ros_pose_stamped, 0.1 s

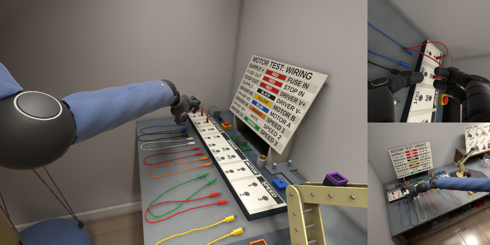R 921 -20 109, 60 49 -64, 72 4 70, 20, tips 0 -22 158, 15 20 160, -15 21 160. Base. Camera 543 -840 538, 34 81 -47, 92 -39 0
pose: {position: {x: 0.9207, y: -0.0200, z: 0.1091}, orientation: {x: 0.557, y: 0.713, z: 0.416, w: 0.093}}
gripper: {position: 0.0198}
thumb: {thumb_x: 0.0000, thumb_y: -0.0219, thumb_z: 0.1583}
index: {index_x: 0.0152, index_y: 0.0203, index_z: 0.1601}
middle: {middle_x: -0.0152, middle_y: 0.0206, middle_z: 0.1600}
base: {forward: 0.0000, left: 0.0000, turn_left: 0.000}

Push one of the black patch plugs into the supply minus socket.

pose: {position: {x: 0.9119, y: -0.0187, z: 0.1011}, orientation: {x: 0.474, y: 0.810, z: 0.333, w: 0.095}}
gripper: {position: 0.0197}
thumb: {thumb_x: 0.0000, thumb_y: -0.0213, thumb_z: 0.1584}
index: {index_x: 0.0152, index_y: 0.0197, index_z: 0.1599}
middle: {middle_x: -0.0152, middle_y: 0.0206, middle_z: 0.1604}
base: {forward: -0.0001, left: -0.0001, turn_left: 0.000}
